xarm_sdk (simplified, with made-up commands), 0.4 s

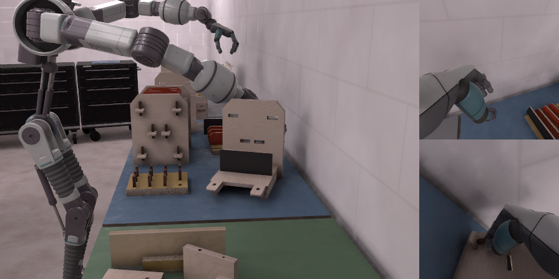R 896 -478 94, -15 -65 -74, 90 -40 17, 0, tips 20 49 152, 26 65 155, 8 54 85. L 808 358 416, 0 -47 -88, -100 2 -1, 42, tips 21 -27 153, 34 -89 154, 9 -89 154. Base. Camera 555 -2007 565, 6 96 -26, 100 -7 -1
right.set_servo_cartesian([895.5, -478.3, 94.1, 167.4, 40.7, 57.8])
right.set_gripper_position(0)
right.move_thumb(20.2, 48.7, 151.9)
right.move_index(25.8, 64.8, 155.1)
right.move_middle(8.4, 54.4, 85.0)
left.set_servo_cartesian([808.5, 358.0, 415.9, -179.5, -28.2, -91.6])
left.set_gripper_position(299)
left.move_thumb(20.9, -26.5, 153.3)
left.move_index(33.8, -89.0, 154.4)
left.move_middle(9.5, -88.8, 154.1)
base.move(0.0, 0.0, 0.0)

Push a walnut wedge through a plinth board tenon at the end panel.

right.set_servo_cartesian([892.7, -471.8, 104.7, 168.7, 40.8, 58.7])
right.move_thumb(20.7, 41.1, 152.9)
right.move_index(24.8, 76.6, 156.7)
right.move_middle(8.4, 54.4, 89.6)
left.set_servo_cartesian([811.6, 355.9, 415.6, -179.6, -28.1, -91.5])
left.set_gripper_position(301)
left.move_thumb(21.1, -26.6, 153.3)
left.move_middle(9.7, -88.6, 154.8)
base.move(-0.2, 0.1, 0.0)
